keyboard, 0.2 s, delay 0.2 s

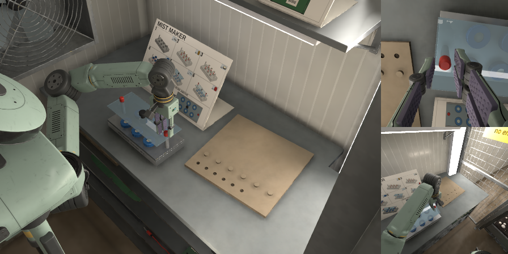R -87 944 919, 0 100 0, -78 0 62, 28. Camera 1074, 0 71 70, 100 0 0

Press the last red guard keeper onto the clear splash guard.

> a3 r22 s3
